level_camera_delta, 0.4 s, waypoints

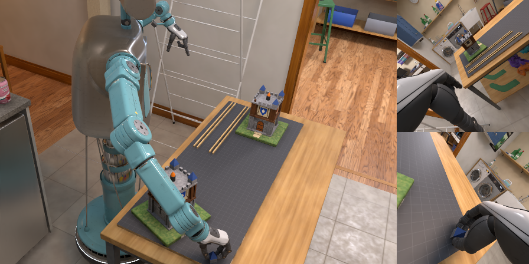R 123 1023 802, 0 100 0, 98 0 19, 20, tips 15 28 124, 24 62 126, 6 64 125. L -39 825 1882, 0 100 0, -95 0 31, 64, tips 15 8 124, 15 -100 126, 6 -43 74. Base. Camera 1059, 4 57 82, 100 -7 0

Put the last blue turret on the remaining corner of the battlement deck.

R511457541500494500485t501511497i499493498m500496498 L500500500500500500499t500499500i500498500m500500500
